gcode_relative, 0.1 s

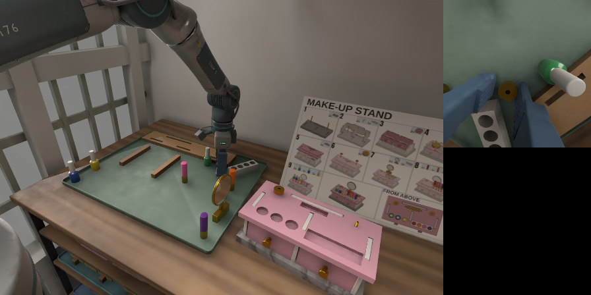R 711 -26 16, 0 0 -100, 83 55 0, 32. Base. Camera 111 -376 483, 75 44 -49, 52 -85 4

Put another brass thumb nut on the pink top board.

G91 G1 X0.0 Y-0.7 Z0.1 A0.0 B0.0 C0.0 S0.3
